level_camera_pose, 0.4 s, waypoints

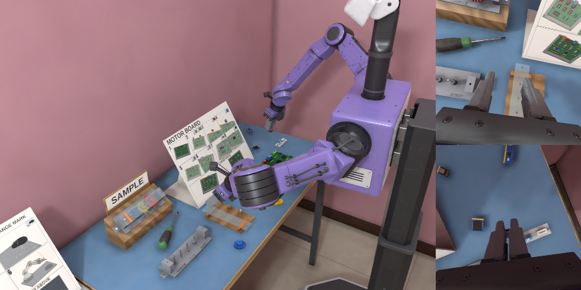R 211 889 1657, -23 94 26, 75 0 66, 10. L -49 863 1081, -52 77 36, 57 0 82, 45. Base. Camera 987, -2 51 86, 100 4 0
R553722664477594526575500566010 L488716520448577536557500582045 B500500500

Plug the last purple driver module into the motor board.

R556722644493594534598500519000
